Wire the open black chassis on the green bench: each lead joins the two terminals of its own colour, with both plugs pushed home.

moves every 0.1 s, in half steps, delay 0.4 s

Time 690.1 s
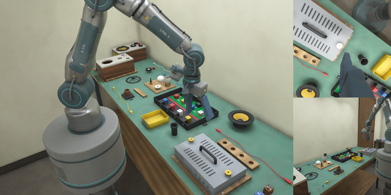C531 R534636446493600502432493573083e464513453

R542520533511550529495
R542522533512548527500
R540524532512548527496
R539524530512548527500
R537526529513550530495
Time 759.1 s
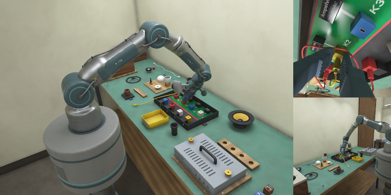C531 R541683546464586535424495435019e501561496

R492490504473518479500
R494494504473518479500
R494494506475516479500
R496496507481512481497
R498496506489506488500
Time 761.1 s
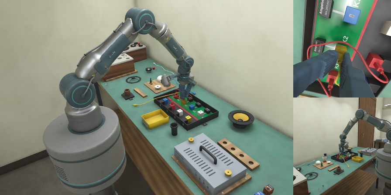C531 R539681548495599509411500454010e487548506

R500532500511500506500
R500532500522502511500
R501532498523500514500
R499528497516500508500
R498530499502500501500
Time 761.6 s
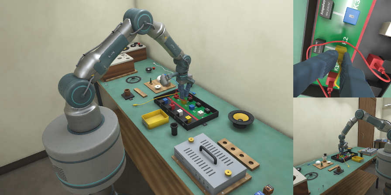C531 R539681548500600502411500454010e486549509

R497534501491500495500
R497536503484500491500
R497538503485500493500
R497538503495500496500
R497536501504500501500
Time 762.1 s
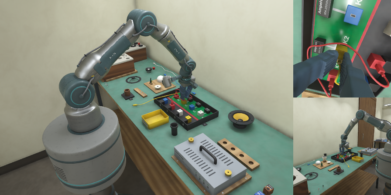C531 R540682548492598515411500454010e490549504

hold
hold
hold
R497542501505500504500
R497544501507500504500
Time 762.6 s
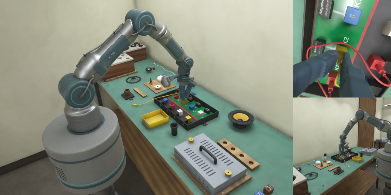C531 R540682548496599509411501454010e488549506

R497546501500500500500
R495544503489500494500
R495534503493500496500
R497522503502498501500
R497510501
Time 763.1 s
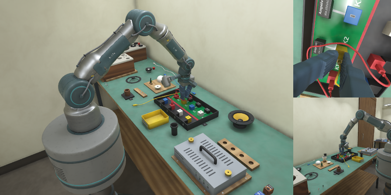C531 R540682548494599512411500454010e489550506

R498498499
R497496501
R497494501
hold
hold
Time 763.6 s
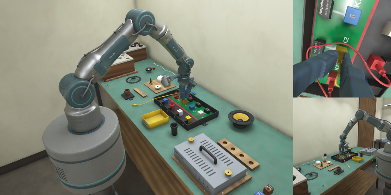C531 R540682548495599509411500454010e488549506

R497496501500500500511
R497494501500500500513
R496478501
R496458501503500499511
R494436498
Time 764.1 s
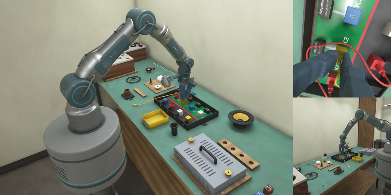C531 R540682548495599509411500454010e488548506

R489426496500502500500
R461436502497508503500
R432456509493514508503
R421478510485528514500
R426490507479540520500
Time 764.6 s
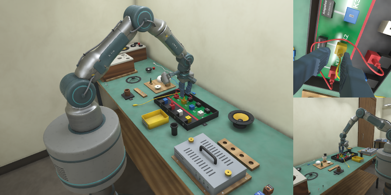C531 R539675548495599509411500454025e485544504

R432498507477546524500
R435500506477546524504
R437500505477546524500
R439500505477546524500
R441500506477546526500
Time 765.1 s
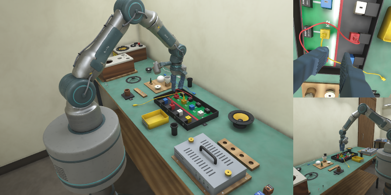C531 R525665549488599501405489472028e477536506

R443500506477546526504
R444500505477548524500
R443502506477548524500
R443502506477546524500
R445504507477546524504
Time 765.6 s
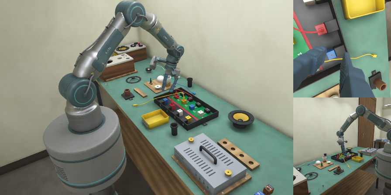C531 R510666551466593490407467517032e478541511

R447502508477546524500
R444504509477548524500
R444504509477548524500
R442506508477546524504
R442508510477546524500
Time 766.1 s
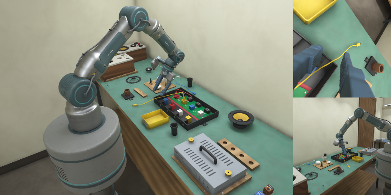C531 R496666553443582491432459560040e480547514

R441510512477546524500
R441512512478544522500
R439516512481540519500
R442522510485530514500
R444526509491520510500
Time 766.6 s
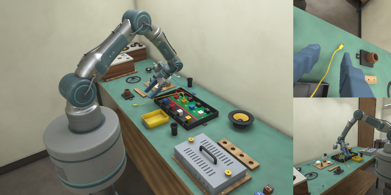C531 R481668555426567503472465590044e483551515

R458524507496510505500
R472518503
R487508500
hold
R498498499
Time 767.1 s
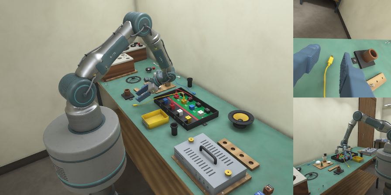C531 R467674558419556517506479598044e483554517

hold
R496500499500500500492
R492512497500502500500
R489528496500502500480
R485540495
R485544495501502498500
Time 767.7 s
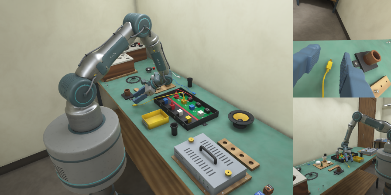C531 R463676559419556518508479598044e483555518

R487540496
R490530499500500500497
R494524500500500500500
R496518501
R496510499
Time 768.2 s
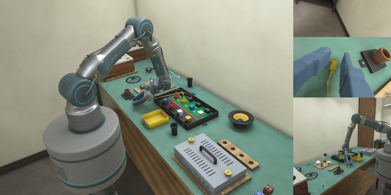C531 R460685558420556520509479597024e485560520

hold
hold
R497508501503500499497
R497506501503500499480
hold
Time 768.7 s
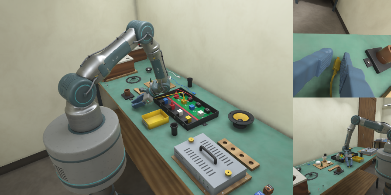C531 R459689558419556519509480598020e485564522

hold
hold
hold
hold
R497484501
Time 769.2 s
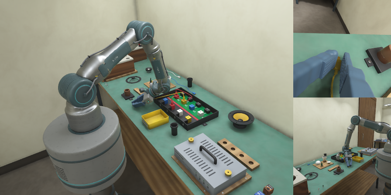C531 R459689558419556519509480598010e486565522

R498462499
R505434491
R516418482503500499500
R530406474508494496500
R536404468513486494500
R544408464521474488500
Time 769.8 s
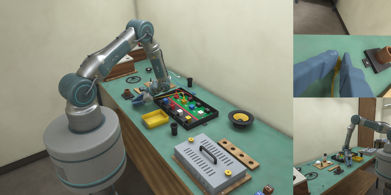C531 R459686558420556519509479597010e485561521

R547420461529466482500
R549432459535460478500
R549442459537460477500
R551450460537460478500
R552458458535460478500
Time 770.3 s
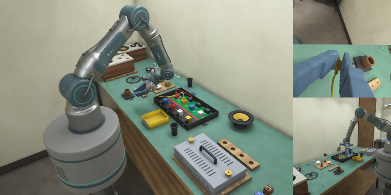C531 R467664552421559518499470595010e481543510

R554464459535460476500
R554468459535460476500
R554474459535460476500
R554480459537460477500
R556484459537460477500
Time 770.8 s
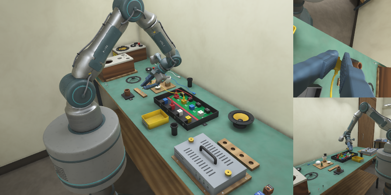C531 R481650541429569513460446574010e476532499

R556488458535460478500
R556494458535460476500
R556498458535460476500
R556504458535460476500
R556508458535460476500
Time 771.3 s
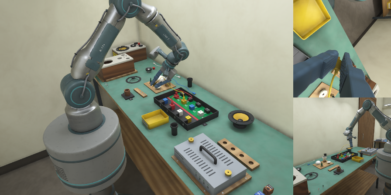C531 R496644531440578515428439533010e475526490

R558516458535462476500
R559520456535462476500
R559528456535460476500
R559536456537460477500
R558550458535462476500
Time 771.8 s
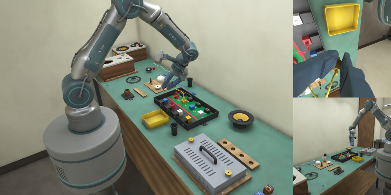C531 R511645520450584522413452486010e478525482

R558560458533464477500
R551572460522474484500
R544580464511486491500
R532576473504496495500
R523564482
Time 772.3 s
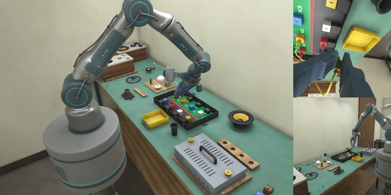C531 R528653509457583534419481445010e488533473

R512546489
R506532494
R501516496
hold
hold
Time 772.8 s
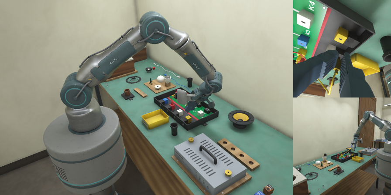C531 R539672501458582539426494433010e501548469

hold
R498508499
R500520500501500498500
R499524502
R499516502
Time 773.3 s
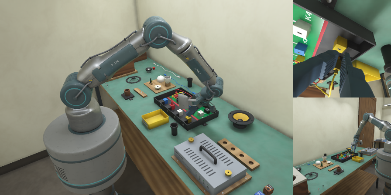C531 R540677500459583538426494434010e503552468

R497512501
R496510499
hold
hold
R496510501500500500500
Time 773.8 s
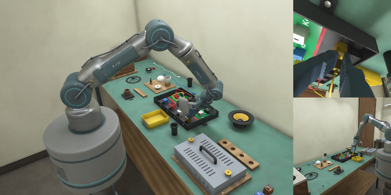C531 R540682501460583539425495434010e505555469

R495516503
hold
hold
hold
R496506501
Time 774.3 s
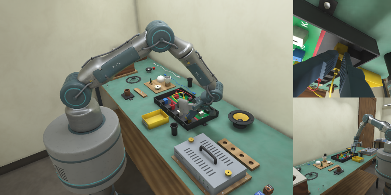C531 R540683501459582540425495434009e506556468

R498498499497500497510
hold
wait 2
R496496501498502499500
R494492500492506493500
R492488499482512485500
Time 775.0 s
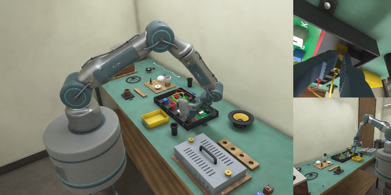C531 R540683501460583539426495433010e506556469

R491486501475516479500
R492488504472518476500
R494490504471518474500
R494492506470518475500
R494494506471516478500
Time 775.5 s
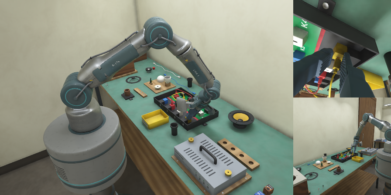C531 R540683500465587535423495437020e503551470

R494494506477512482496
R498496506485508489500
R503496503495504496480
hold
hold
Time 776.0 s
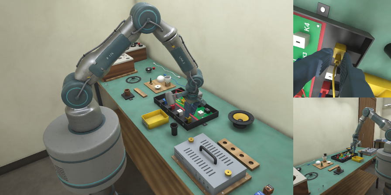C531 R539681502490598515413498451020e493539478

hold
hold
hold
hold
hold
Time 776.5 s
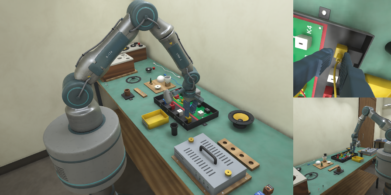C531 R539681502495599510411500454020e491537481

R497502501
R497510503
R497518503499498497500
R497524503495498496500
R497528503491500495500
R497530503489500496500
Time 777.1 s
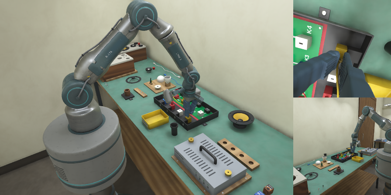C531 R539680502495599509411500454007e491537481

R497532503491500497500
R497534501503500503500
R498534499516500509500
R498530499523500512500
R498528499523500512500
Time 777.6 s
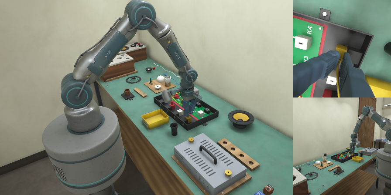C531 R539681503499600503411500454007e490537483

R498532499513500506500
R497536501500500500500
R497540503488500492500
R497542503484502491500
R497542503492502497500
